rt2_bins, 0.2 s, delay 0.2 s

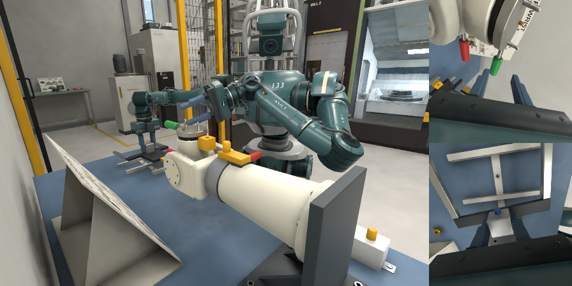R 320 -436 100, 1 0 -100, -98 22 -1, 40. L 446 -111 291, 67 -68 -30, 37 -5 93, 44. Base. Camera 969 290 417, -81 -49 -32, -50 86 -4

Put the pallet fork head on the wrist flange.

0 140 147 151 128 128 156 255 128 164 128 147 150 134 153 128 128 128
